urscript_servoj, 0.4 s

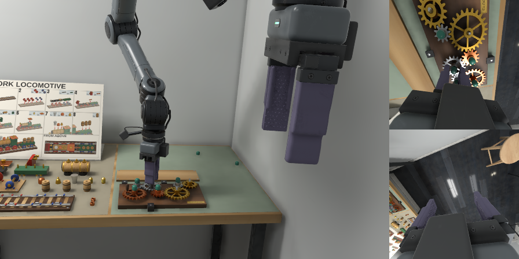R joints -6 107 -12 130 -65 2 129, 303 -437 415, 0 0 -100, 0 -100 0, 94. L joints -20 46 -50 106 -18 -56 63, 115 230 56, 0 0 -100, -25 -97 0, 24. Torso joints 767. Base. Camera 192 -791 514, 4 96 -28, 100 -2 7
servoj([-0.1085, 1.8685, -0.2073, 2.2677, -1.1388, 0.0299, 2.2592]) # right
rq_move(0) # right
servoj([-0.3533, 0.8069, -0.8662, 1.8462, -0.3114, -0.9718, 1.1051]) # left
rq_move(190) # left
set_torso([0.767])
set_base([0.000, 0.000, 0.0000])

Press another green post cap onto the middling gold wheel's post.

servoj([-0.1103, 1.8677, -0.2052, 2.2678, -1.1392, 0.0297, 2.2600]) # right
servoj([-0.3795, 0.8442, -0.8127, 1.9051, -0.3799, -0.9833, 1.1530]) # left
set_base([0.000, 0.000, -0.0002])
